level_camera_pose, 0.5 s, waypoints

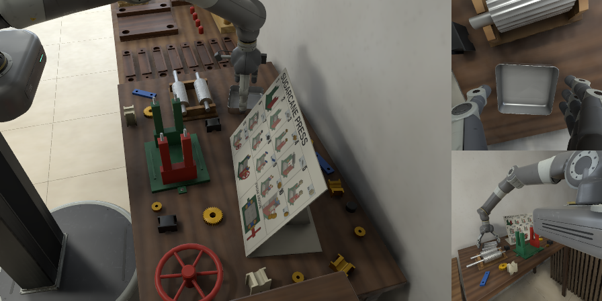R 67 792 1026, 0 100 0, 10 0 100, 144, tips 0 -85 176, 30 83 178, 0 83 178, -30 83 178. Base. Camera 845, 0 73 69, 100 0 0
R517698507500600500510500600144t500500500i500500500m500500500r500500500 B500500500

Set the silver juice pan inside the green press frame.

R517703507500600500510500600144i500499500m500499500r500499500
